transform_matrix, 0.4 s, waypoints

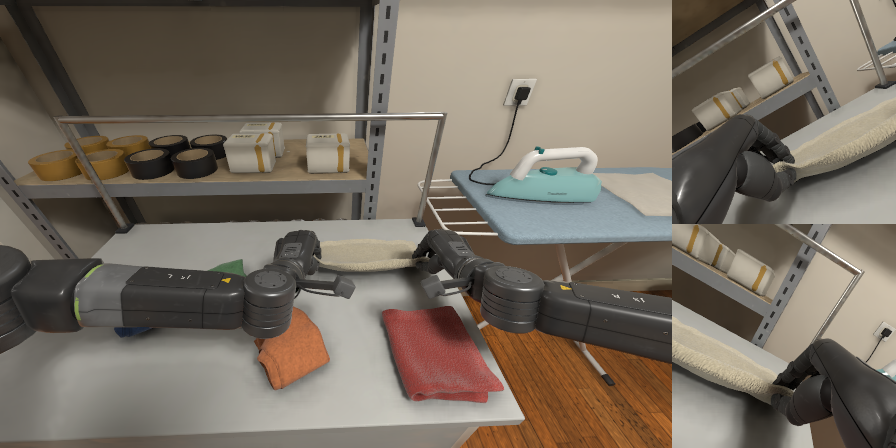R 590 -185 874, 52 21 -83, 85 3 53, 2, tips 15 35 124, 21 52 126, 4 52 125, -13 50 121, -28 55 109. L 584 43 877, 53 -18 -83, -85 -2 -53, 3, tips 15 -37 124, 20 -54 125, 4 -55 125, -12 -53 121, -27 -50 109. Base. Head 0 27. Camera 170 -1 1279, 80 0 -59, 0 -100 0
right matrix: -0.134 0.847 0.515 0.590 0.978 0.028 0.208 -0.185 0.162 0.532 -0.831 0.874; gripper: 0.002; thumb: 0.015 0.035 0.124; index: 0.021 0.052 0.126; middle: 0.004 0.052 0.125; ring: -0.013 0.050 0.121; little: -0.028 0.055 0.109
left matrix: -0.080 -0.846 0.527 0.584 -0.984 -0.018 -0.178 0.043 0.160 -0.532 -0.831 0.877; gripper: 0.003; thumb: 0.015 -0.037 0.124; index: 0.020 -0.054 0.125; middle: 0.004 -0.055 0.125; ring: -0.012 -0.053 0.121; little: -0.027 -0.050 0.109
base: 0.000 0.000 0.000
head: -0.001 0.471

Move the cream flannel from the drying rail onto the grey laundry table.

right matrix: -0.135 0.847 0.514 0.563 0.978 0.029 0.209 -0.185 0.162 0.531 -0.832 0.849; gripper: 0.000; thumb: 0.017 0.053 0.117; index: 0.020 0.039 0.121; middle: 0.004 0.047 0.123; ring: -0.012 0.050 0.121; little: -0.027 0.055 0.109
left matrix: -0.080 -0.847 0.525 0.557 -0.984 -0.017 -0.177 0.043 0.159 -0.531 -0.832 0.852; gripper: 0.000; thumb: 0.017 -0.052 0.118; index: 0.020 -0.044 0.121; middle: 0.005 -0.050 0.123
head: -0.001 0.472
